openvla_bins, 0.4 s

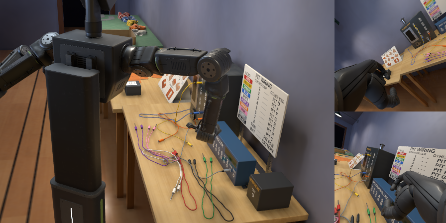R 171 96 1592, -17 46 87, 61 -65 46, 13, tips 14 22 91, 14 58 91, 6 37 62, -9 34 56, -18 33 50. L -588 -191 1883, 19 77 61, -69 55 -47, 13, tips 14 -21 90, 14 -57 92, 5 -36 62, -8 -34 55, -18 -33 50. Base. Camera 994, 5 -91 -42

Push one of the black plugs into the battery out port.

121 174 178 117 168 189 42 128 128 128 128 128 128 128 128 128 128 128 128 128 128 128 128 128 128 128 128 128 40 128 128 128 128 128 128 128 128 128 128 128 128 128 128 128 128 128 128
